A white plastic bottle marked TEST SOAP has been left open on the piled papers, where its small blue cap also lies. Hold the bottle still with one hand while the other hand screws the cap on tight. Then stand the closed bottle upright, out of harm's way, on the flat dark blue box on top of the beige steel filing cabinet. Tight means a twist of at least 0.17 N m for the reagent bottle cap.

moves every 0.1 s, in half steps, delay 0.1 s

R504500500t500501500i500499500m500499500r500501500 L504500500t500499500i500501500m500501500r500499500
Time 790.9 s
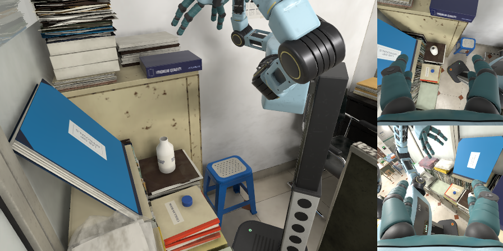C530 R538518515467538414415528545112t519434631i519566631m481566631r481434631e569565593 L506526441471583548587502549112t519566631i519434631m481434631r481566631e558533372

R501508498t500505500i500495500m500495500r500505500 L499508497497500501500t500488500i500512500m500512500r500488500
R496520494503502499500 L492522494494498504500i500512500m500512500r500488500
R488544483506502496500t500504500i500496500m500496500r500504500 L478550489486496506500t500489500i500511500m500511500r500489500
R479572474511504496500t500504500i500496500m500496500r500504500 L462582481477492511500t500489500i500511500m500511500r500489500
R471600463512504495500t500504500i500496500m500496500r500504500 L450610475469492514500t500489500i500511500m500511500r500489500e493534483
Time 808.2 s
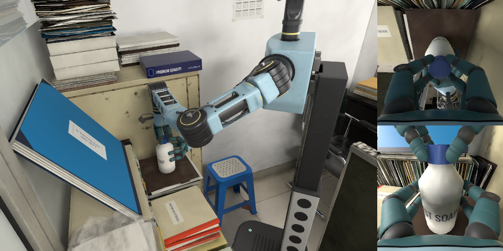C530 R466663475418507443443500582068t519460630i519544631m481543631r481459631e569623543 L465645474500600500473500596018t520517630i519482630m481482630r481517630e501592407

L502502501499658502500
L502502501499658502500
L502502501499658502500
L502502501500650500500
L502502501500638500500
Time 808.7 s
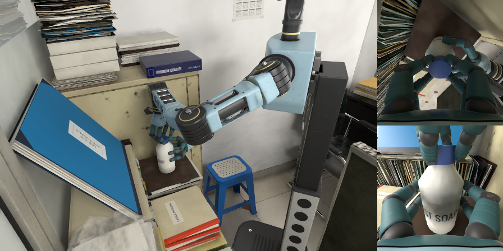C530 R466663475418507443443500582068t519460630i519544631m481543631r481459631e568623543 L465645474499600500570500572018t520517630i519482630m481483630r481517630e500590406

L502502501500618500500
L502502501500596500500
L502502501500574500500
L502502501500556500500
L502500501500540500500
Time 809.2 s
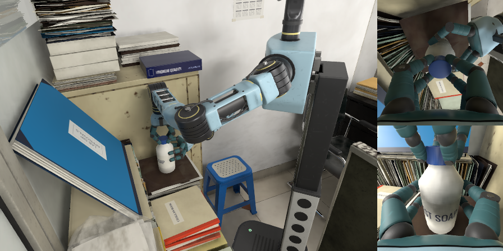C530 R466663475418507443443500582068t519460630i519544631m481543631r481459631e568623543 L465645474500600500600500509018t520516630i519482630m481483630r481517630e499588406

L502502501500528500500
L504502502500518500500
hold
hold
hold
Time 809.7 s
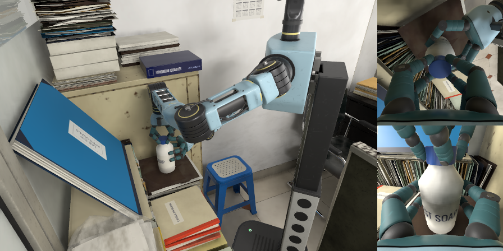C530 R466663475418507443443500582068t519460630i519544631m481543631r481459631e569623543 L465645474500600500600500494018t520516630i519482630m481483630r481518630e499588406

Li501530484m501528485r501471484
Li501530484m501528485r501471484
L502498501500500500500t498483493i501530485m501528486r501471485
Li501530485m501528486r501470485
Li501530485m501528486r501470485
Li501530484m501528485r501470484
Li501530484m501528485r501470484
Rt500526496i500458490m500458490r500539490 Lt499491497i501516494m501515494r501484494
Rt500527495i500456489m500456488r500541489 Lt501500500i500500501m500500501r500500501
Lt500502500i500498500m500498500r500502500
L504500502t500504500i500496500m500496500r500504500
Lt499509500i500492499m500491499r500508499
Lt499511501i500490500m500489500r500510500
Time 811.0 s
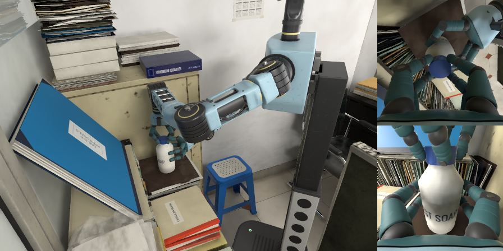C530 R466663475418507443443500582068t519460631i519544631m481543631r481459631e569623543 L465645474500600500600500494024t520520630i519479631m481480631r481521631e499588406

Lt499508500i500493500m500492500r500507500
Lt499503500i500497500m500496500r500503500
L502492501
L502482501502504501500m500500501
L502458496502508505500
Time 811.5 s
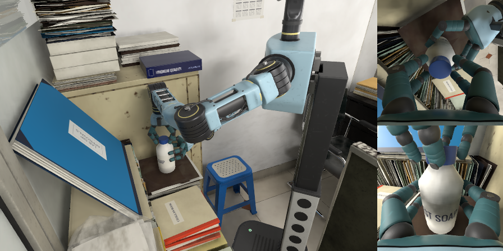C530 R466663475418507443443500582068t519460631i519544631m481543631r481459631e569623543 L465645474500600500600500493042t518529631i519471631m481471630r481529631e499587406

L505432489500514509500
L509416473495518515500
L512418453486522520500
L516432436479524525500
L519448425473524527500
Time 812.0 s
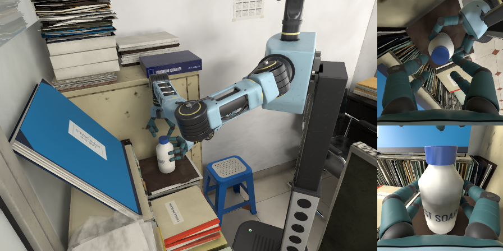C530 R466663475418507443443500582068t519460631i519544631m481543631r481459631e569623543 L465634471493600499599507485042t518529631i519471631m481471631r481529631e500583402

L521462417471522528500
L523472413467520526500
L525478410464518527500
L527482409463518526500
L528484407463516526500
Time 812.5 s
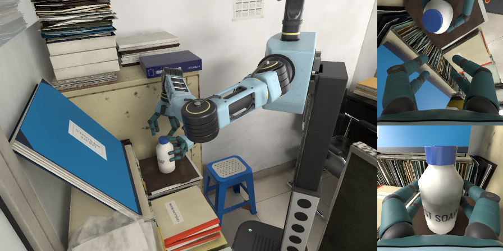C530 R466663475418507443443500582068t519460631i519544631m481543631r481459631e569623543 L468626455474595483593519468042t518529631i519471631m481471631r481529631e505578392

L531486406463516524500
L532488409464514523500
L530490417465512521500
L526490433470508516500
L519492452477504511500
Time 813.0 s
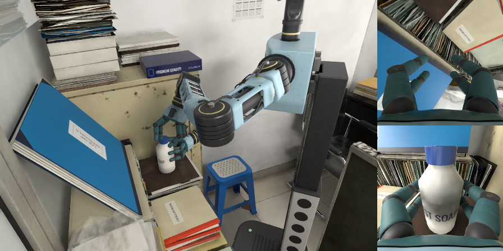C530 R466663475418507443443500582068t519460630i519544631m481543631r481459631e568623543 L473624437457584466585525453042t518529631i519471631m481471631r481529631e513575382

R504492502 L515494470486502506500
R502482501
R501464498498498499500
R498436495497496501500
R498408490497494501500
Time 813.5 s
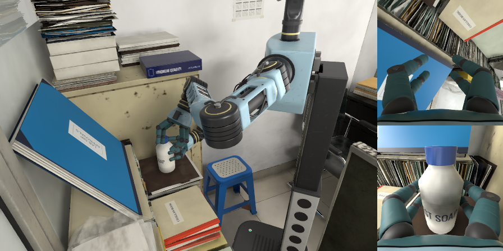C530 R466662475418508443442500582068t519460630i519544631m481543631r481459631e569623544 L475623430452578459582524449042t518529631i519471631m481471631r481529631e516574379

R498378486497490501500
R498358481500488500500
R498346477500488500500
R501342476502490501500
R504342478502492501500
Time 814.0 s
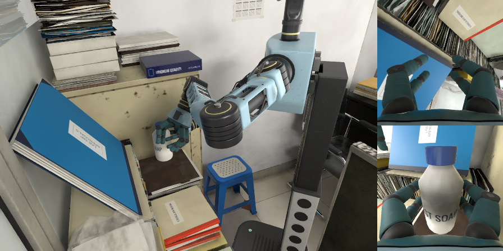C530 R465641472422508438438501578068t519460630i519544631m481543631r481459631e570623550 L475623430452577459582524449042t518529631i519471631m481471631r481529631e516574379

R508340479501494503500e489496486
R510340485e486492480
R513340491501500503500e484492474
R517340497501504503500e483492467
R522342504501508503500
